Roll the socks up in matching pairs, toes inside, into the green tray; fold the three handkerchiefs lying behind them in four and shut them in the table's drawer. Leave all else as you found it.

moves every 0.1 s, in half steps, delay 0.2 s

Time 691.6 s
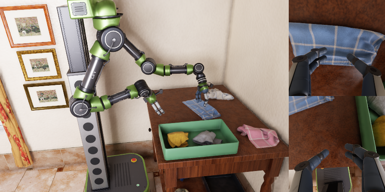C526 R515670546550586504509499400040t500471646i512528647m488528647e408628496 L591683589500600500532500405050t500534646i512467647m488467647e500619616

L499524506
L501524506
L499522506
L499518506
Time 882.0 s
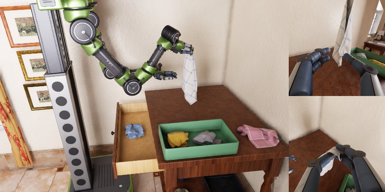C526 R565588576579549536558457431000t500496645i512506648m488500646e474616528 L544640608579500438438500421033t500526646i512475647m488475646e429629630

L520514477500524500500
L519514479500524500500
L517512480500520500500
L515510484500518500500
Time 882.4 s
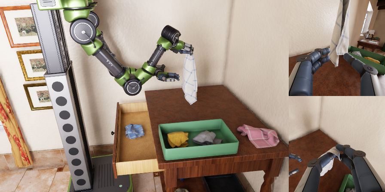C526 R565588576580549536558457431000t500496645i512506648m488500646e474616528 L547643605570500429429500430034t500526646i512475647m488475646e439626632

hold
hold
hold
L498498498
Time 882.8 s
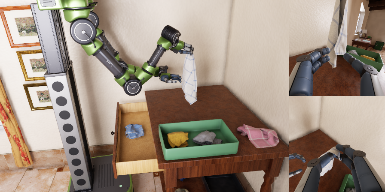C526 R565588576579549536558457431000t500496645i512506648m488500646e474616528 L549645602563499422422499437034t500526646i512475647m488475646e448622634

hold
hold
L503500496t500497499i500502499m500502499
L507502495t500487496i500509498m500509498
L511504492t500496499i500503500m500502500
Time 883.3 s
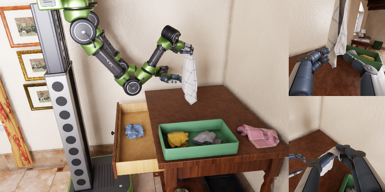C526 R565588576579549536558457431000t500496645i512506648m488500646e473616527 L550645602562499421421500438033t500526646i512475647m488475646e449621634

L516504488t500488496i500510498m500509498
L518504487502500500500t500504502i500499501m500499501
L520504485
L517504482
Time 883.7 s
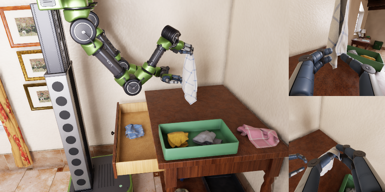C526 R565588576579549536558457431000t500496645i512506648m488500646e473616527 L552646601562499421421499438016t500516643i512482645m488482645e451620634

L513502480
L509500479
L507500477
L506500477
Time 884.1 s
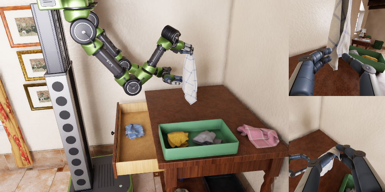C526 R565588576579549536558457431000t500496645i512506648m488500646e474616528 L555647598562500421421500438025t500521645i512480646m488480646e454619634

L506500475
L504500474
L504498474
L503498478
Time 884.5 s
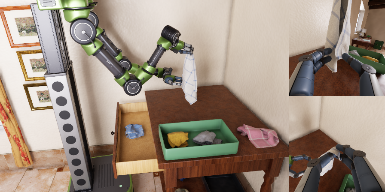C526 R565588576579549536558457431000t500496645i512506648m488500646e473616527 L556647594562500421421500438025t500522645i512479646m488479646e455618633

L503498482
L500498488
hold
hold
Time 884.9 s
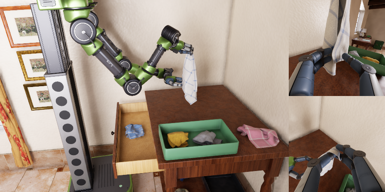C526 R565588576579549536558457431000t500496645i512506648m488500646e473616527 L557647591562500421421500438025t500522645i512479646m488479646e456618631

hold
L498498498t500498500i500503500m500502500
L499498496t500494498i500504499m500504499
L499498494t500497500i500503500m500502500
L499496494t500496500i500504500m500504500
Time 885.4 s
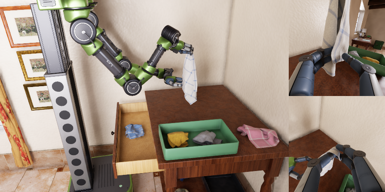C526 R565588576579549536558457431000t500496645i512506648m488500646e473616527 L557647591562500421421500438023t500521645i512481647m488480646e456618631

L499496494i500504501m500503501
L499496494t500496500i500504500m500504500
Lt500498500i500502500m500501500
Lt500489496i500508497m500508497
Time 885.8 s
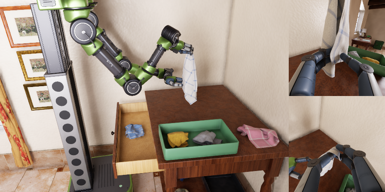C526 R565588576579549536558457431000t500496645i512506648m488500646e473616527 L557647590562500421421500438015t500516645i512485647m488484647e456618631

Lt500498499i500503499m500502499
Lt500490496i500509497m500509497
Lt500503502i500499501m500498501
Lt500492497i500507498m500507498
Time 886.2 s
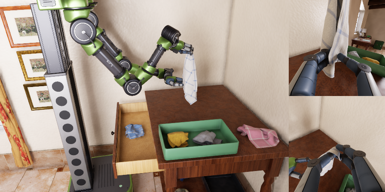C526 R565588576579549536558457431000t500496645i512506648m488500646e473616527 L557647589562500421421500438003t500510643i512490645m488489645e456618631

Lt500483491i500514494m500514494
Lt500475484i500520489m500520490
Lt500478486i500519490m500518491
hold
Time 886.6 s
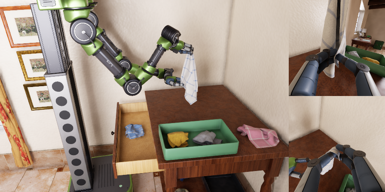C526 R565588576579549536558457431000t500496645i512506648m488500646e473616527 L557647589562500421421500438000t500504642i512495644m488494644e456618631

hold
hold
hold
hold
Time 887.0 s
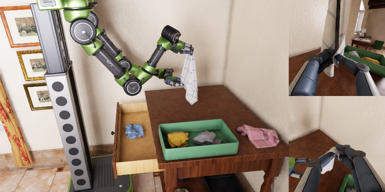C526 R565588576579549536558457431000t500496645i512506648m488500646e473616527 L557647589562500421421500438000t500504641i512496644m488495643e456618631

hold
hold
hold
hold
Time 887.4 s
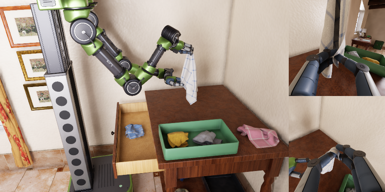C526 R565588576579549536558457431000t500496645i512506648m488500646e473616527 L557647589562500421421500438000t500504641i512496644m488495643e456618631

hold
hold
hold
hold
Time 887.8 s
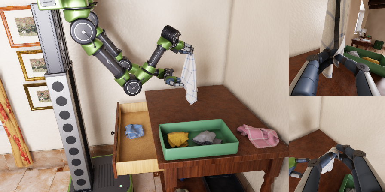C526 R565588576579549536558457431000t500496645i512506648m488500646e473616527 L557647589562500421421500438000t500504641i512496644m488495643e456618631

hold
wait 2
B496500500
B485500500
B472500500
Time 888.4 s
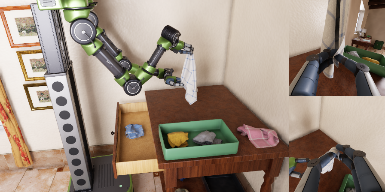C526 R565588576579549536558457431000t500496645i512506648m488500646e473616527 L557647589562500421421500438000t500504641i512496644m488495643e456618631

B468500500
B476500500
hold
hold
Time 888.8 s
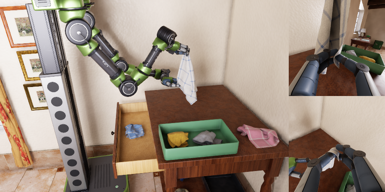C526 R556588575579549536558457431000t500496645i512506648m488500646e464616526 L549647588562500421421500438000t500504641i512496644m488495643e446618629

hold
hold
hold
hold
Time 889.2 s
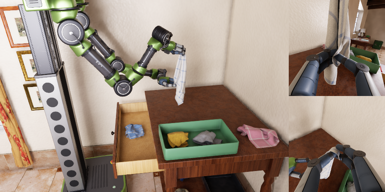C526 R554589575579549536558457431000t500496645i512506648m488500646e462616526 L546647588562500421421500438000t500504641i512496644m488495643e445618629

hold
hold
hold
hold
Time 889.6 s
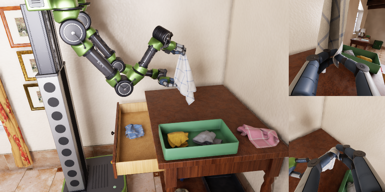C526 R553588575580548536558457431000t500496645i512506647m488500646e462616526 L545646588562500421421500438000t500504641i512496644m488495643e444618629

hold
hold
hold
hold
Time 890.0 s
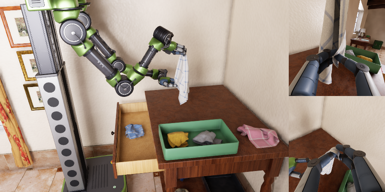C526 R554589575579549536558457431000t500496645i512506648m488500646e462616526 L546647588562500421421500438000t500504641i512496644m488495643e444618629

hold
hold
hold
hold
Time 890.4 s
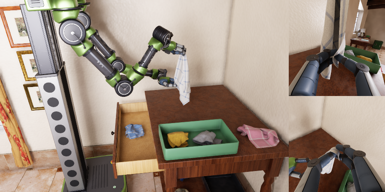C526 R553588575579549536558457431000t500496645i512506647m488500646e462616526 L546647588562500421421500438000t500504641i512496644m488495643e444618629

hold
hold
hold
hold
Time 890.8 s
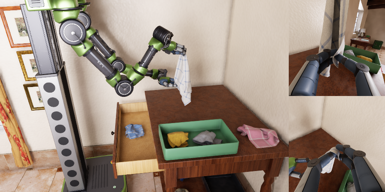C526 R553588575579549536558457431000t500496645i512506647m488500646e462616526 L546647588562500421421500438000t500504641i512496644m488495643e444618629

hold
hold
hold
hold
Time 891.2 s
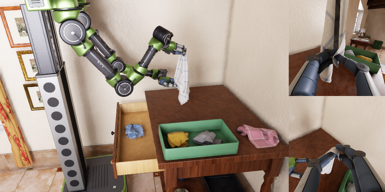C526 R553588575579549536558457431000t500496645i512506648m488500646e462616526 L546647588562500421421500438000t500504641i512496644m488495643e444618629

hold
hold
hold
hold
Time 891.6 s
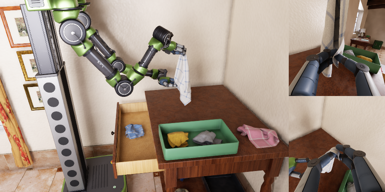C526 R553588575579549536558457431000t500496645i512506648m488500646e462616526 L546647588562500421421500438000t500504641i512496644m488495643e444618629

hold
hold
hold
hold
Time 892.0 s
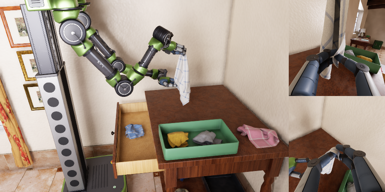C526 R553588575579549536558457431000t500496645i512506647m488500646e462616526 L546647588562500421421500438000t500504641i512496644m488495643e444618629

hold
hold
hold
hold
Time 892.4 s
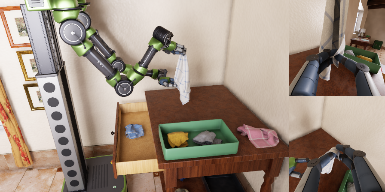C526 R553588575579549536558457431000t500496645i512506647m488500646e462616526 L546647588562500421421500438000t500504641i512496644m488495643e444618629

hold
hold
hold
hold
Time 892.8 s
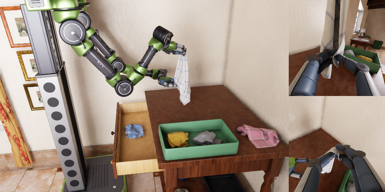C526 R553588575579549536558457431000t500496645i512506648m488500646e462616526 L546647588562500421421500438000t500504641i512496644m488495643e444618629

hold
hold
hold
hold
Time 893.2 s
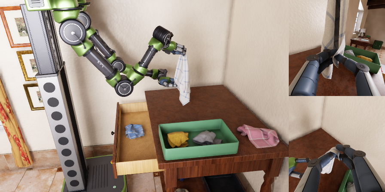C526 R553588575579549536558457431000t500496645i512506648m488500646e462616526 L546647588562500421421500438000t500504641i512496644m488495643e444618629

R498500498496498497500 L495498503
R500502498490496497500 L493496509502498502500
R503506496485494494500 L490496515501496504500
R503508496481494493500 L487496518503496507500
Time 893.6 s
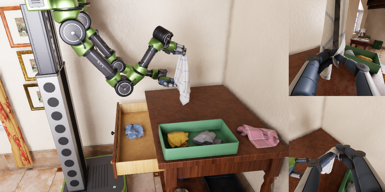C526 R553588575580549536558457431000t500496645i512506647m488500646e462616526 L546647588562500421421500438000t500504641i512496644m488495643e444618629

R505510495479492491500 L485496522503494507500
R505510495475490488500 L484494524503494507500
R507514495472488488500 L482494528505492509500
R505516495468488485500 L479492529505492509500
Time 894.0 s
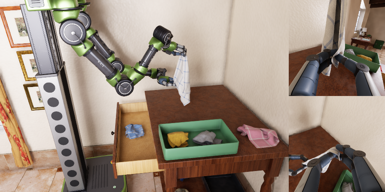C526 R554590574580549535559449437000t500496645i512506647m488501646e463616527 L544646590563503423423498437000t500503641i512496644m488495643e441620629

R507520495464486485500 L477492531504492511500
R507522495460484482500 L475490533504492511500
R507524495456484481500 L473488532506490511500
R507524495456484481500 L473486534506490513500
